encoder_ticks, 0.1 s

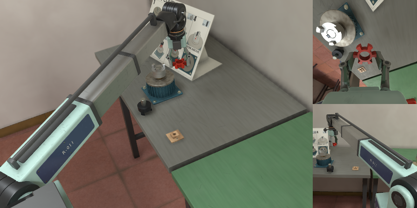R joints 66 98 208 179 0 -98 -30, 395 -763 180, 0 0 -100, -58 -82 1, 57. Torso joints 663. Base. Camera -673 -97 975, 70 -35 -62, -53 -84 -13
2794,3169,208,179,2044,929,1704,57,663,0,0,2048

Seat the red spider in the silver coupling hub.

2745,3167,206,178,2050,928,1785,47,663,0,0,2048
